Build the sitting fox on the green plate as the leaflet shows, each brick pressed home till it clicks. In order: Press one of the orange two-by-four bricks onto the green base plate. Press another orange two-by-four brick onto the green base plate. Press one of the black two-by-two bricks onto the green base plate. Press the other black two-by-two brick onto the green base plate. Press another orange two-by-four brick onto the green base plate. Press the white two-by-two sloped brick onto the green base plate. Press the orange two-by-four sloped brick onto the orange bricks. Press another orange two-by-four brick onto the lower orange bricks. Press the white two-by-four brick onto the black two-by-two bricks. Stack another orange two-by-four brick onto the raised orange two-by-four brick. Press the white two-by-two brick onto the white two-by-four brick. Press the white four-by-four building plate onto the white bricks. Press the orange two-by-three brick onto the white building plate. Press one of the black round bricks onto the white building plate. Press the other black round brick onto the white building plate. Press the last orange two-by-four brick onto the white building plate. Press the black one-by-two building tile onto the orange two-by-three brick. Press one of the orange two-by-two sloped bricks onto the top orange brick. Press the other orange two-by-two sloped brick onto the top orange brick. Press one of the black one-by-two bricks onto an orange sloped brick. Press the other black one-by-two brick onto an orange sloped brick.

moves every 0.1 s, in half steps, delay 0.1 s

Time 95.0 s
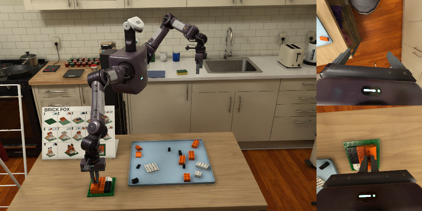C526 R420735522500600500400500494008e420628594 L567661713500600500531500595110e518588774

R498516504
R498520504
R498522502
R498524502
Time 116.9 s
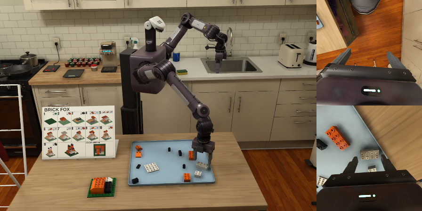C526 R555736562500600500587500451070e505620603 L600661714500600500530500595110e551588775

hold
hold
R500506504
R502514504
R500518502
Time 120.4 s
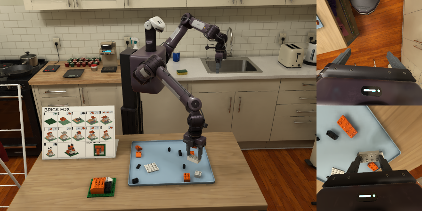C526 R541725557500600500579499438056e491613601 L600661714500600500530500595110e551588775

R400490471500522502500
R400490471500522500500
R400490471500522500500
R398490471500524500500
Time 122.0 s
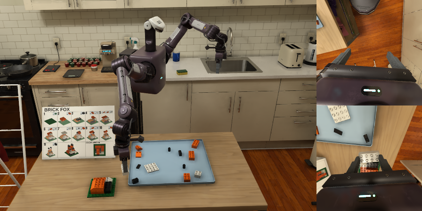C526 R453718529500600500521500402056e451613602 L600661714500600500530500595110e551588775

R422508479500518500500
R440518483500514502500
R456526488498512502500
R476528496498508500500
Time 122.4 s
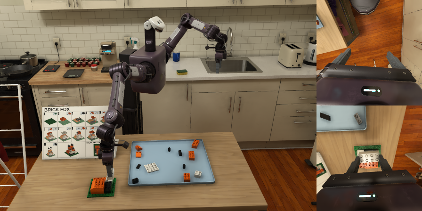C526 R437722523500600500507500400056e448622599 L600661714500600500530500595110e551588775

R490524500500504500500
R496518502
R500514504
hold
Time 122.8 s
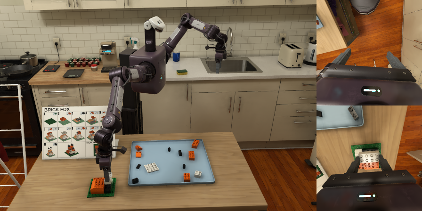C526 R436727523500600500505500400056e448625598 L600661714500600500530500595110e551588775

R498500502
hold
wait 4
R496502502
R494506500498502500500
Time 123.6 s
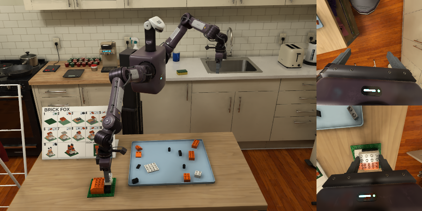C526 R436728523500600500505500400056e448626597 L600661714500600500530500595110e551588775

R496512500
R498518500
R498518502
R496514504
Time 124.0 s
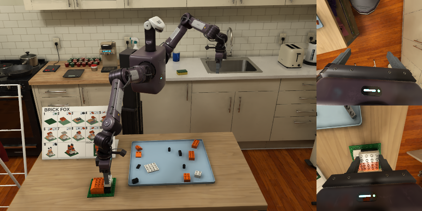C526 R435731522500600500504500400056e448628597 L600661714500600500530500595110e551588775

R494508504
R494504504
R496504502
R498506502
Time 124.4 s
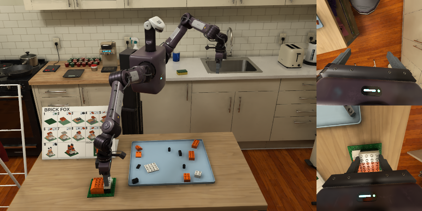C526 R435733522500600500504500400056e447630596 L600661714500600500530500595110e551588775

R498508504
R498508504
R498510504
R498516504
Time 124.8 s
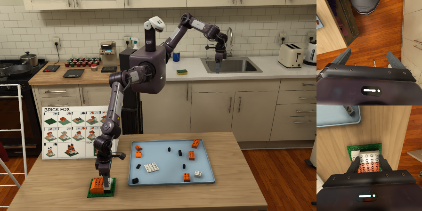C526 R435735522500600499505499400056e448631596 L600661715500600500530500595110e551588775

R498520504
R498524504
R498526504502500500500
R498528504
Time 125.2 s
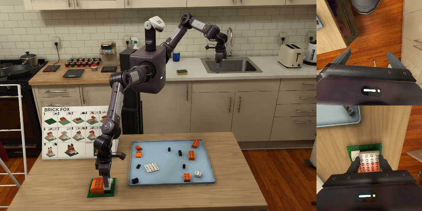C526 R434735522500600499505499400056e448633595 L600661715500600500530500595110e551588774

R498528504
R498532504
hold
hold
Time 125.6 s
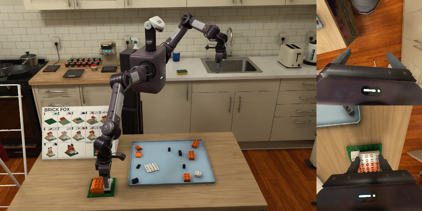C526 R434736522500600499505499400056e448633595 L600661715500600500530500595110e551588774

hold
R500514504
R500500504502500500510
R498496504502500500508
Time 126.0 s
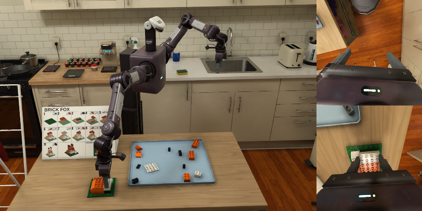C526 R434736522500600499505499400056e448633595 L600661715500600500530500595110e551588774

hold
hold
hold
hold
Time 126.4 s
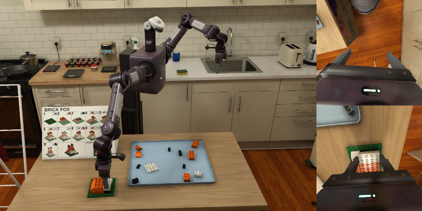C526 R434736522500600500505500400064e448632596 L600661714500600500530500595110e551588775

R500496504
R500486504
R502472504500500500506
R516458514
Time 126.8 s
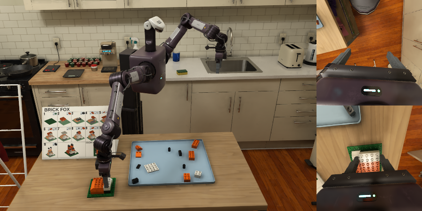C526 R435733522500600500505500400064e448629596 L600661714500600500530500595110e551588775

R536454528500502500500
R560466541e494452520
R580484551500502500500
R591494555500502498500
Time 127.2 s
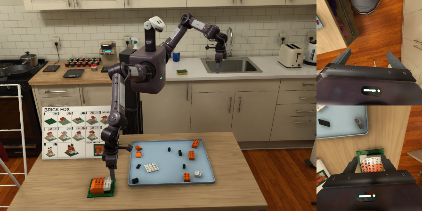C526 R447726530500600500503500400070e447618601 L600661715500600500530500595110e551588775

R591498555
R591500557500502500500
R591500557500504500500
R591498557
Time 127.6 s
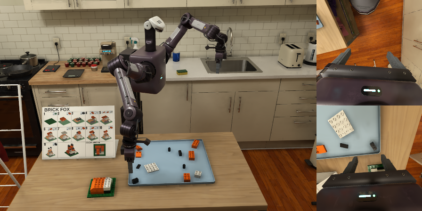C526 R468726542500600500501500400070e446613604 L600661714500600500530500595110e551588775

R591498555
R591500555500502500500
R591500557
R591500557502502500500
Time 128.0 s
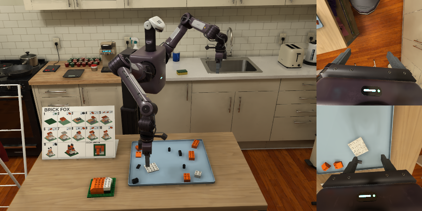C526 R488726554500600499500499400070e448613603 L600661714500600500530500595110e551588775

R591498557502504498500e514530480
R591498557
R591498555500502500500
R589500557500502500500
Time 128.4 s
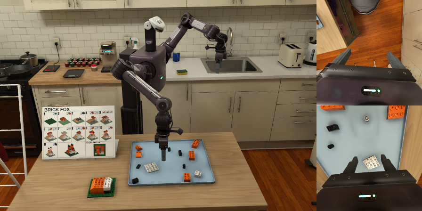C526 R506726564500600500498500400070e450617600 L600661714500600500530500595110e551588775

R589500555500502500500
R582498551
R574498545500502498500e554520483
R574500545500502498500e574476497
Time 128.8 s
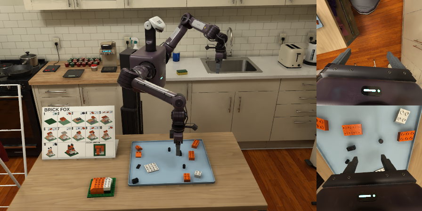C526 R525726575499600500496500400070e458627594 L600661714500600500530500595110e551588775

R576506547500502498500e590458507
R570518547e588476507
R556532537
R534538524
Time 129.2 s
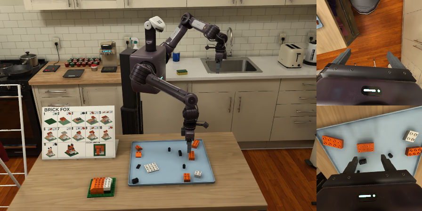C526 R541730584500600500495500400070e475622594 L600661715500600500530500595110e551588775

R512534510
R500520502
R496508502
hold
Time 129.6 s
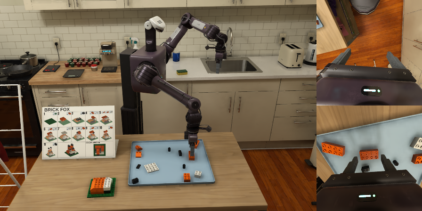C526 R544736586500600500495500400070e482623594 L600661714500600500530500595110e551588775

R498498504500502500500
hold
hold
hold
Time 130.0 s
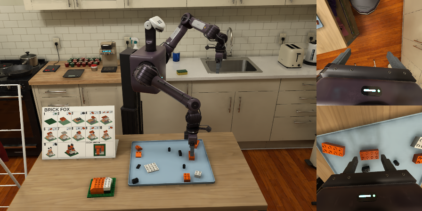C526 R544737586500600500494500400070e482624594 L600661715500600500530500595110e551588775

R498496502
hold
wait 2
R498506502
R496514502
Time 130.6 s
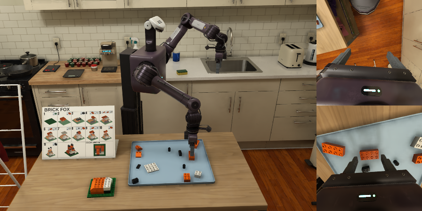C526 R544736586500600500494500400070e482623594 L600661714500600500530500595110e551588775

R496518502
R498516502
R500508502
hold
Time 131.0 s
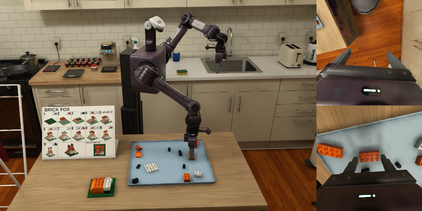C526 R544741586500600500494500400070e484625594 L600661714500600500530500595110e551588775

hold
R498498502498500500460
R498498502500500500460
R498498502500500500460
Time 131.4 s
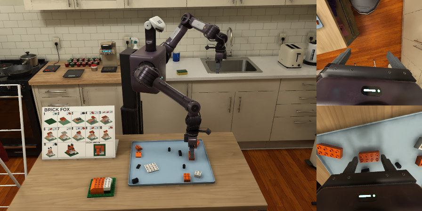C526 R544741586500600500494500400070e484625594 L600661714500600500530500595110e551588775

hold
hold
hold
R498496504500500500460
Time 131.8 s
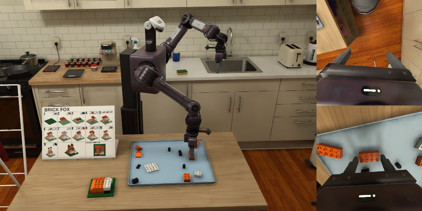C526 R544741586500600500494500400061e484625594 L600661714500600500530500595110e551588775

R498496502500500500460
R498498502500500500490
R498498502500500500490
R498498502500500500490
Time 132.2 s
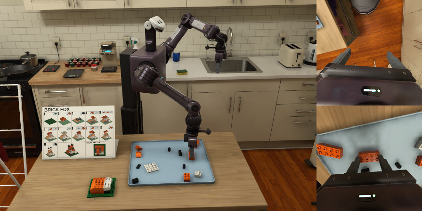C526 R543741586500600500494500400056e484625594 L600661714500600500530500595110e551588775

hold
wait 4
R498484502
R498468502
R494448500
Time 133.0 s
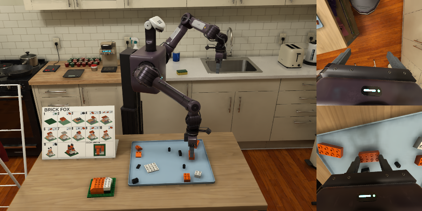C526 R544738586500600500494500400056e483624594 L600661714500600500530500595110e551588775

R484436496
R458440480
R432456465498498500500e424512495
R416476457e416524495
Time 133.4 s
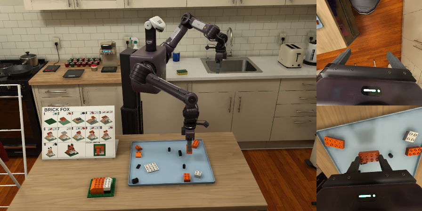C526 R538727582500600500494500400056e474621595 L600661715500600500530500595110e551588775

R412488457500498502500e432500507
R410490455500496502500e446478517
R406490451e452464524
R402490451
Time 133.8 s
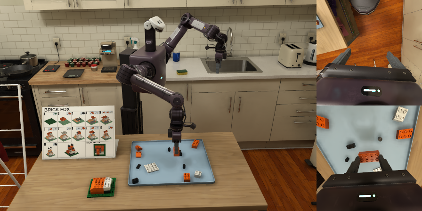C526 R516724571500600500497500400056e455620598 L600661714500600500530500595110e551588775

R400490451500498500500
R400492451
R402492449500498500500
R404492451
